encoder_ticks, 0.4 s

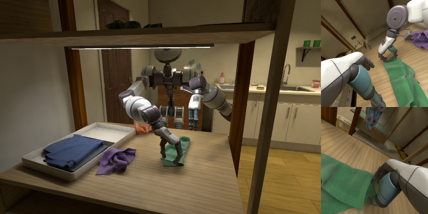R joints 108 6 -73 49 87 -60 -35, 936 147 863, 4 -2 -100, 33 94 -1, 51, tips 22 23 153, 30 94 154, 6 94 154. L joints 81 43 -30 113 42 -99 39, 763 254 1000, 1 0 -100, -100 -4 -1, 118, tips 21 11 153, 30 -127 154, 6 -128 154. Torso joints 379. Base. Camera 1790 268 1383, -94 -19 -27, -20 98 0
3274,2116,1219,2610,3041,1364,1647,51,22,23,153,30,94,154,6,94,154,2970,2532,1707,3337,2531,917,2496,118,21,11,153,30,-127,154,6,-128,154,379,0,0,2048

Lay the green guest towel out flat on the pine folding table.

3274,2124,1192,2632,3028,1389,1659,50,22,23,153,30,94,154,6,94,154,2971,2531,1707,3337,2532,916,2496,118,21,11,153,30,-127,155,6,-128,154,378,0,0,2048
